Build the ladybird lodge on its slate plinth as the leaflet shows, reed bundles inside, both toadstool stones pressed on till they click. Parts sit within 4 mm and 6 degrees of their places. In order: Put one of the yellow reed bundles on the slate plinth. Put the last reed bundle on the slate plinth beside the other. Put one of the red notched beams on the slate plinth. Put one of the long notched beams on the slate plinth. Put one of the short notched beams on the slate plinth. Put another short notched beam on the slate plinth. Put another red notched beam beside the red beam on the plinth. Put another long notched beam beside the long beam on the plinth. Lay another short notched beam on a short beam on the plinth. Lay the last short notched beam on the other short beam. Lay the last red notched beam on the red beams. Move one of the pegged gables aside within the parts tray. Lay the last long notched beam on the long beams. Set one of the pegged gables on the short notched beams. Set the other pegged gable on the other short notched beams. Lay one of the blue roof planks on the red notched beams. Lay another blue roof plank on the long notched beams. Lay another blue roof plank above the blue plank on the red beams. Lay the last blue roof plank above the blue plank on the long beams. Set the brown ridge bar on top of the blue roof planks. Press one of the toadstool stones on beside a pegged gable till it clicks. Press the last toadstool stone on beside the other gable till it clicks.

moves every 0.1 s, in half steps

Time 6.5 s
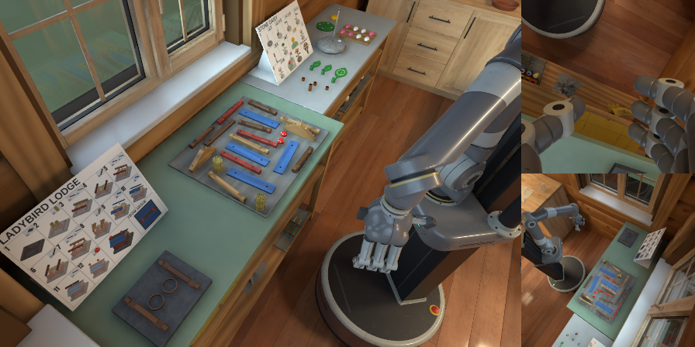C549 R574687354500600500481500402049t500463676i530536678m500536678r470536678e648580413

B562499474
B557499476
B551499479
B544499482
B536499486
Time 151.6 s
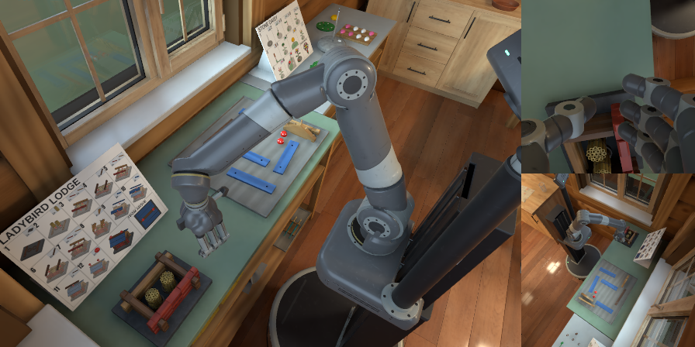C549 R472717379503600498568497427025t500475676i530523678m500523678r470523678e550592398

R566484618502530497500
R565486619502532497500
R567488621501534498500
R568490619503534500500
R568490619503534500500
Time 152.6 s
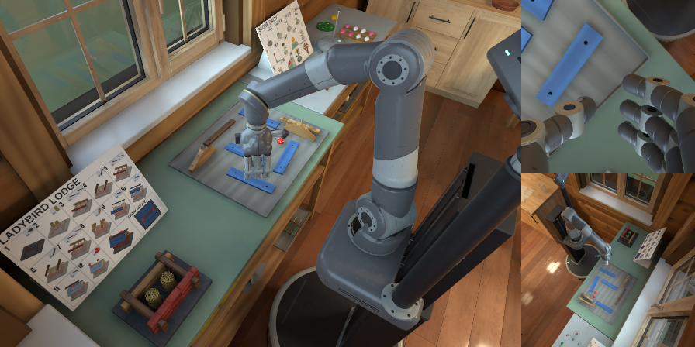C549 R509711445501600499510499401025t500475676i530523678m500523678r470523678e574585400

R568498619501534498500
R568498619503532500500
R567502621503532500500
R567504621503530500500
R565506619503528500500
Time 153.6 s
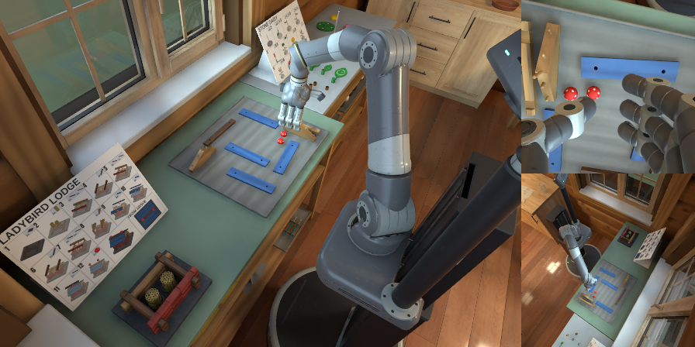C549 R546715511500600499457499410025t500475676i530523678m500523678r470523678e579598431

R558532606503516500500
R548540586503512500500
R536544562504510501500
R518536533
R505526514
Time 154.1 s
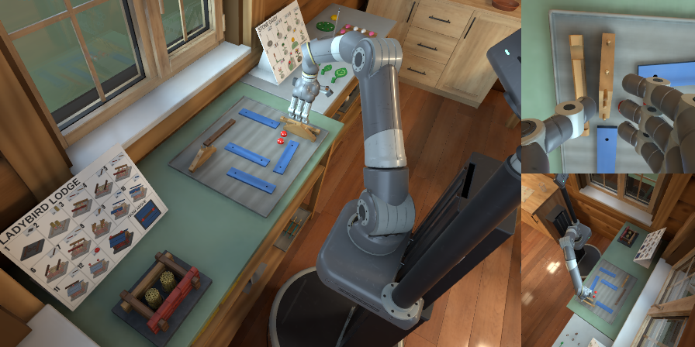C549 R558725532500600500448500415025t500475676i530523678m500523678r470523678e581611447

hold
R498504499500500500500
hold
hold
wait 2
R500508500
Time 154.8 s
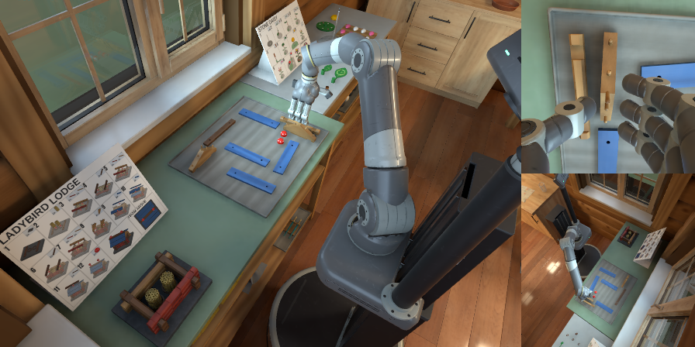C549 R557727532500600500448500415025t500475676i530523678m500523678r470523678e581612447

R499520502
R497538500500502500500
R497552500
R498556499
R500550500502500501500
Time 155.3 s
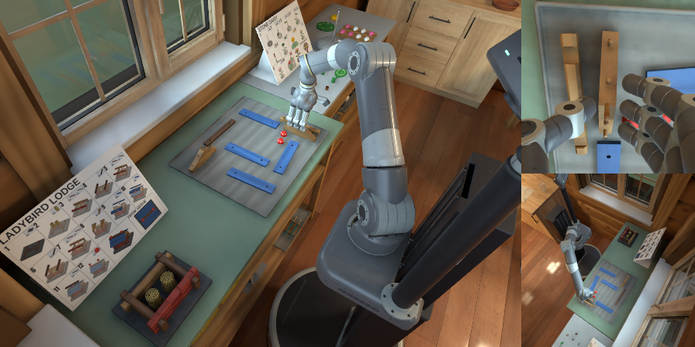C549 R557738532500600500447500415025t500475676i530523678m500523678r470523678e580617451

R500536500
R500524500
R500512500
hold
hold
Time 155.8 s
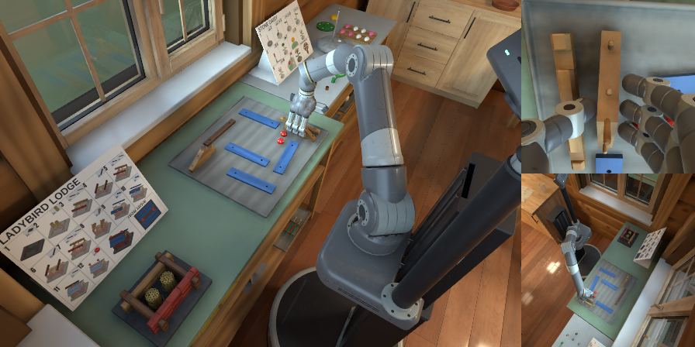C549 R557744532500600500447500415025t500475676i530523678m500523678r470523678e580619453

Rt500504500i500497500m500496500r500496500
Ri500496500m500495500r500495500
Rt500504500m500495500
Rt500504500i500496500m500495500r500495500
Rt500499500i500496500m500499500
Rt500504498i500499499m500497499r500498499
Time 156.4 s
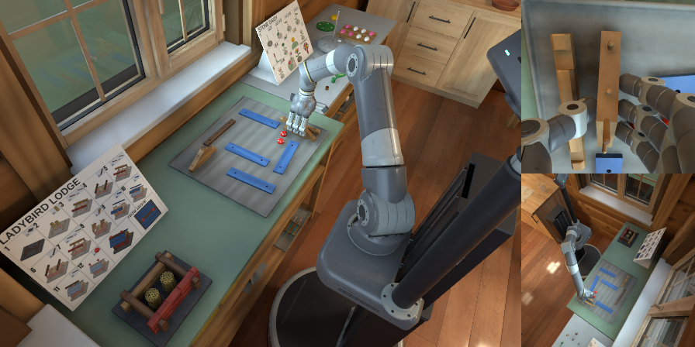C549 R557743532500600501447500415018t500477676i530518678m500518678r470518678e580619453

Rt500515494i500495498m500493497r500494497
Rt500524489i500491496m500488495r500490495
Rt500525489i500488496m500487495r500488496
Rr500487495
Ri500487495m500486494
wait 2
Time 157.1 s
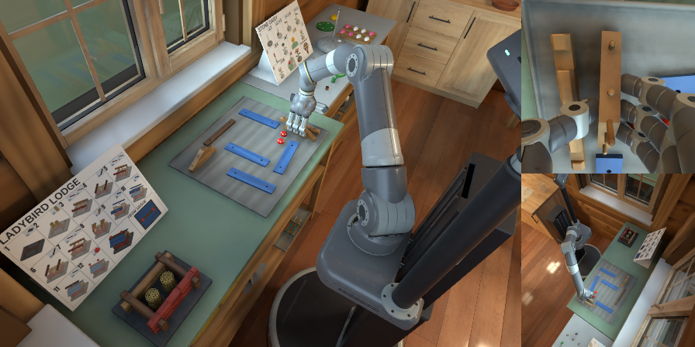C549 R557744532500600501447500415014t500481675i530518677m500518678r470518677e580619453

R500488500
R498474499
R495462496
R486460492
R462474484
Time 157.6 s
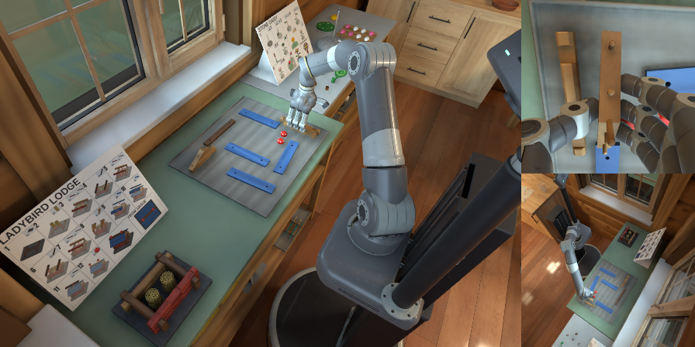C549 R556737531500600501447500415014t500481675i530518677m500518678r470518677e580616450

R438490473
R427500467
R427500467
R430500467
R428498469
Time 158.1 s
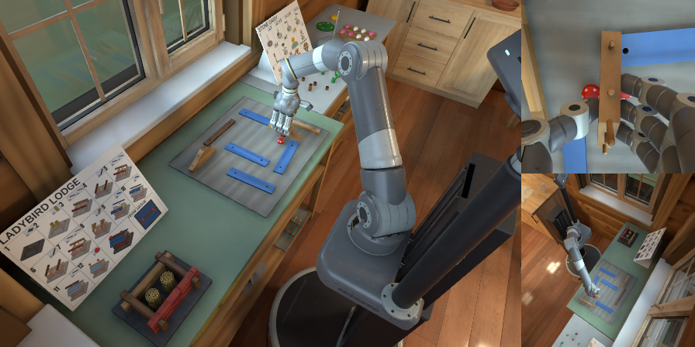C549 R537736523500600501447500415014t500481675i530518677m500518678r470518677e571613447

R427498467
R430500467
R440508473
R453516479
R474524488
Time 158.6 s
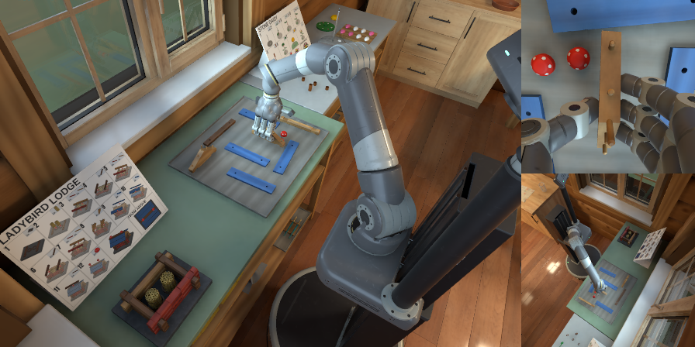C549 R520737515500600501447501415014t500481675i530518677m500518678r470517677e563614444

R491528496
R500526500
R502522501t500517493i500490497m500489496r500490497
R502512501t500506498i500497499m500496499r500497499
Rt500499500i500501500m500501500r500501500
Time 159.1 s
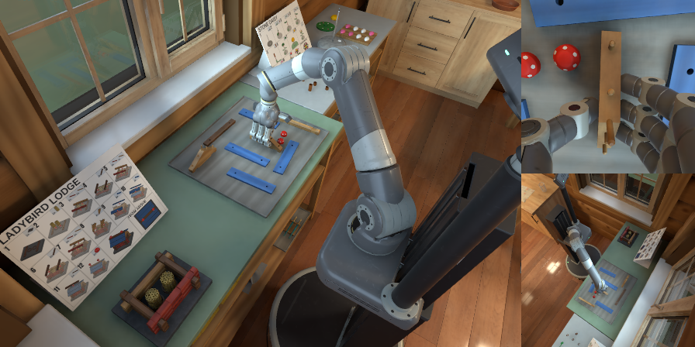C549 R519744515500600500447500415014t500480675i530518677m500518678r470518678e562617446

Rt500498500i500502500m500502500r500502500
Rt500497500i500503500m500503500r500503500
hold
hold
hold
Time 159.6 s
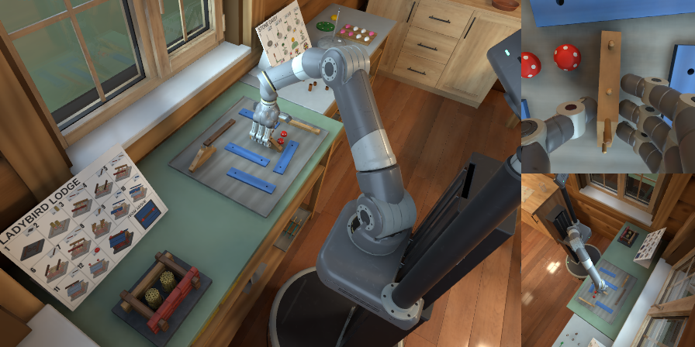C549 R519743515500600501447500415021t500476675i530522678m500521678r470521678e562617446

hold
hold
R498488499t500502500i500499500m500499500r500499500
R500470500
R502442501
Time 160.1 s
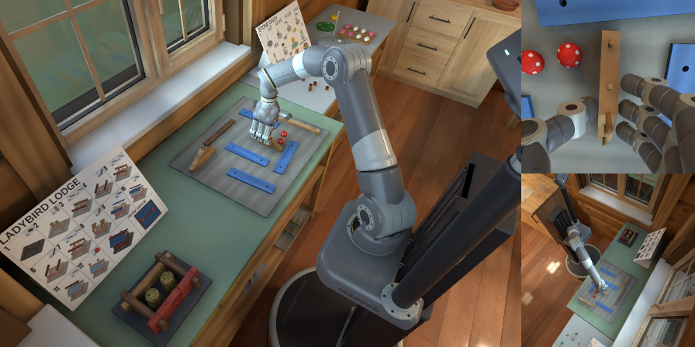C549 R519741515500600501447500415020t500477675i530521678m500521678r470521678e562615445

R506416505
R518396513m500501500r500501500
R534390525t500499500i500501500
R553414540t500498500m500502500r500502500
R570450553
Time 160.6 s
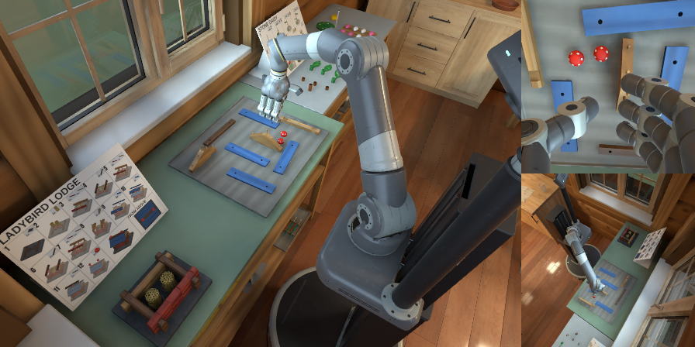C549 R528714522500600501447501415021t500477675i530522678m500522678r470522678e569607439

R586496565498498499500
R597534573498496499500t500499501
R599564572498494499500
R589578567500492500500i500501500
R569580552500494500500
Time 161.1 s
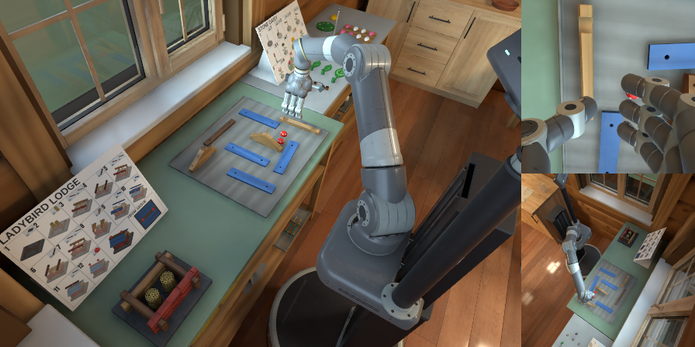C549 R553727540500600499451499413023t500476676i530522678m500522678r470522678e578618452

R551574536500496500500
R530556520
R514534511
R503516502503500500500
hold
